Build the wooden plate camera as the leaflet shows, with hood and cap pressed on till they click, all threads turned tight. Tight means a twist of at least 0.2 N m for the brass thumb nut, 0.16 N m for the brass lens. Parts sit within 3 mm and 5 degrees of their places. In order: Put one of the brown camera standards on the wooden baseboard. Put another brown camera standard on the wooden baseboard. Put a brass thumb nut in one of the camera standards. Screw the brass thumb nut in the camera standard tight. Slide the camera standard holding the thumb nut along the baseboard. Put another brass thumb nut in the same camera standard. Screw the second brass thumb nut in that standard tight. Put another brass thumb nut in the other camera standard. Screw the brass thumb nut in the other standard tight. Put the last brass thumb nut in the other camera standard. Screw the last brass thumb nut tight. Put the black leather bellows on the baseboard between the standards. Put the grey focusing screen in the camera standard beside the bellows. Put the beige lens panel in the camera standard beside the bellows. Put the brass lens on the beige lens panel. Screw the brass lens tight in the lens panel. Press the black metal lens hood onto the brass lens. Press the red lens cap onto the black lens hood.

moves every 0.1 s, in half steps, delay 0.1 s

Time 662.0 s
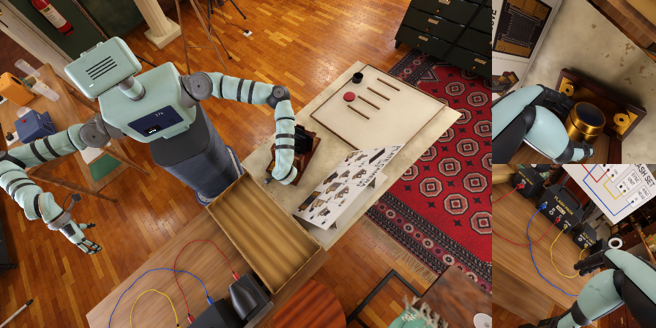C563 R320678269500600500551500414081t513490603i518589604m503590605e247635331 L492733347463555575440424526036t510486604i521438605m506436605e494667393

L503504502524500541500
L502504501524500538500
L502504501521502536500
L500504503519502532500
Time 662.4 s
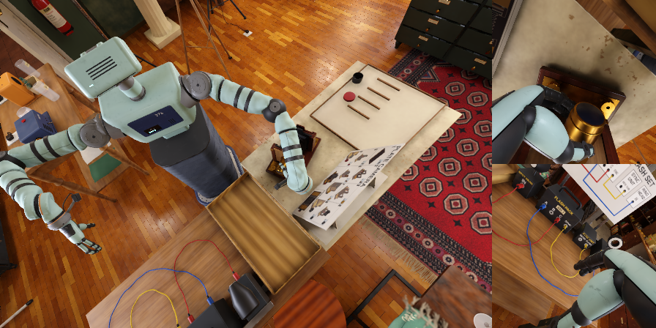C563 R320678269500600500551500414081t513490603i518589604m503590605e247635331 L492733347450527582466406510036t510486604i521438605m506436605e489672382

L500500503511500518500
hold
hold
L499496504488502479500t507467489i498518495m499516495
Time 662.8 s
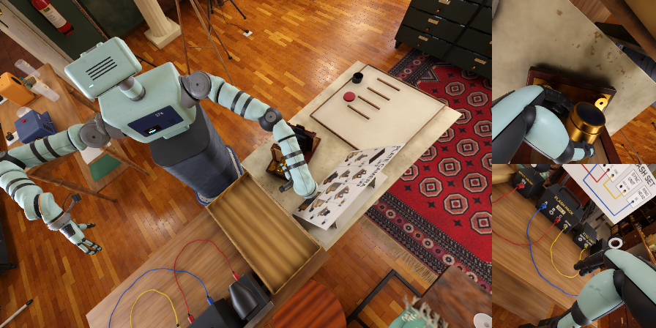C563 R320678269500600500551500414081t513490603i518589604m503590605e247635331 L492733347448515584478403504037t510486604i521438605m506436605e485675375

L499492504474504458500t502488498i499506499m500506499
L498490506462504441500t500500499i500499500m500499500e542472587
L494486508453502430500t499500500i500498500m500498500e537468590
L493486510449502424500t499500500i500497500m500497500e528468583
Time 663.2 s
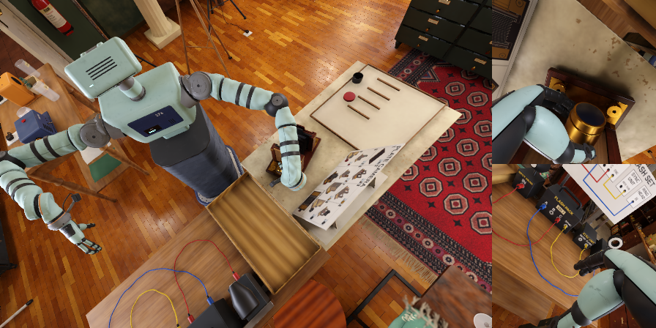C563 R320678269500600500551500414081t513490603i518589604m503590605e247635332 L492733347461549578447419524040t510489604i521437606m506436605e491670387

L491488508448504423500t500501500i500498500m500498500
L490490507446504425500t501505500i500495500m500495500
L490492507448504429500t502507500i499492500m500491500
L490494507451504436500t502504500i499494500m500493500
